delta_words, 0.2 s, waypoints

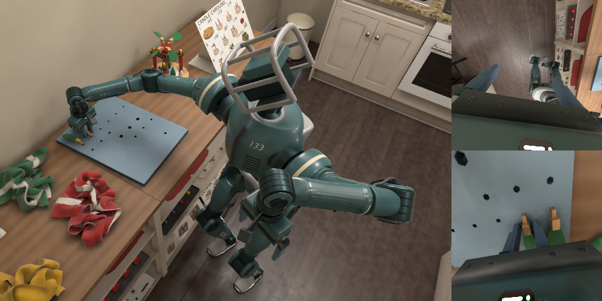R -501 1193 1017, 0 100 1, -46 1 -89, 26. L 142 783 373, 0 100 0, -61 0 79, 110. Base. Camera 1232, 6 78 62, 100 -8 0

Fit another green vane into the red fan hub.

R right 0 cw 1 close 26 L right 0 B500500500
